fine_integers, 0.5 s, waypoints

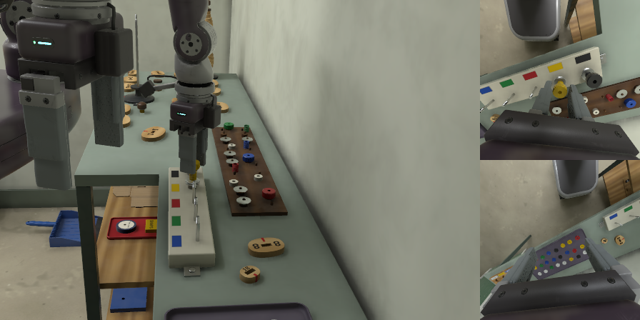R 353 -216 264, 0 0 -100, 0 100 0, 94. L 336 204 79, 0 0 -100, 17 99 0, 33. Base. Camera 572 -602 442, -17 91 -39, 98 20 5
35306,-21553,26414,0,-31394,-6,9400,33555,20427,7861,-2653,-31254,-4,3278,0,0,0

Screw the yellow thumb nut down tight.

35287,-21556,26420,1,-31387,-11,9400,33538,20435,7935,14537,-27776,11,3278,-15,-2,-1
